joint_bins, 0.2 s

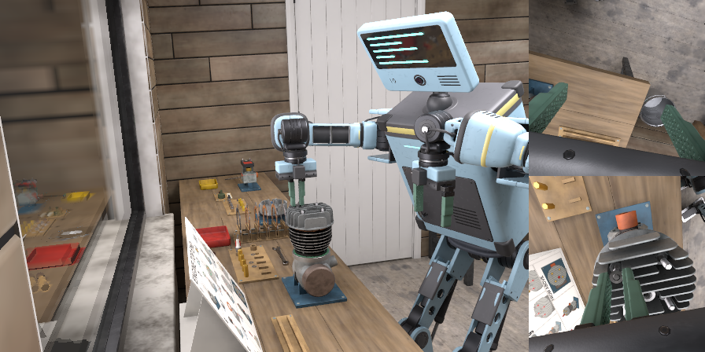R joints 120 38 -81 100 94 -100 -6, 510 -177 274, 0 0 -100, -93 36 0, 15. L joints 125 51 -79 126 105 -100 57, 389 205 302, 0 -1 -100, 34 94 -1, 110. Torso joints 405. Base. Camera 1293 938 672, -51 -83 -23, -85 53 -6

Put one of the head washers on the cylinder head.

128 128 128 128 128 128 128 69 128 128 128 128 128 128 128 255 128 128 128 128
